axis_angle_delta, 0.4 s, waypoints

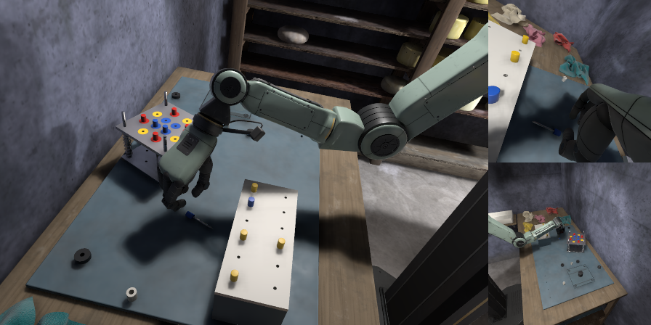R 688 200 947, 0 0 -100, 51 86 0, 10, tips 22 36 128, 24 77 130, 8 52 89, -13 48 80. Base. Camera 547 664 1493, 5 -75 -66, -98 -17 12

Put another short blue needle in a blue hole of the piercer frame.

position: 0.1 0.0 -2.4; rotation: -0.01 0.00 1.00 6.0; gripper: 1.1; thumb: 0.1 -0.1 0.0; index: 0.0 0.1 0.0; middle: 0.0 0.0 0.0; ring: 0.0 0.0 0.0
base: 0.0 0.0 0.0
